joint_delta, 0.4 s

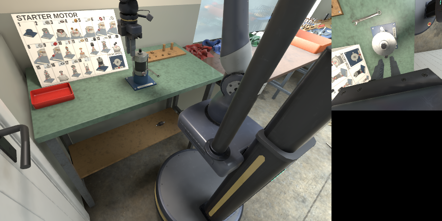R joints -34 29 78 0 74 114, 445 258 1020, -1 0 -100, -99 -16 1, 20. Torso joints 481. Base. Camera -227 519 1353, 59 -43 -69, -51 -85 9

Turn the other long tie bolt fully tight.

R500508518500474500500
